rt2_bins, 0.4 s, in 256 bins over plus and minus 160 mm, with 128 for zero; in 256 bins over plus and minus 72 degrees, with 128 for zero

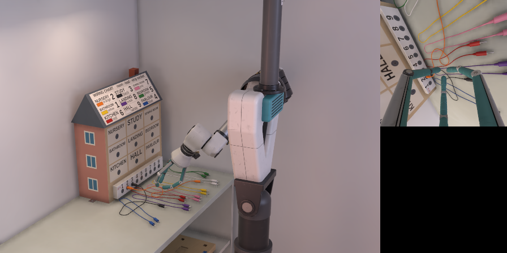R 503 -319 66, 58 -2 -81, -47 80 -36, 19, tips 0 -16 200, 14 8 200, -14 8 199. Base. Camera -472 1439 1011, 41 -85 -33, -90 -43 -1

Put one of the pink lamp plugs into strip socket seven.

0 104 116 132 149 157 75 227 128 128 128 128 128 128 128 128 128 128 128 128
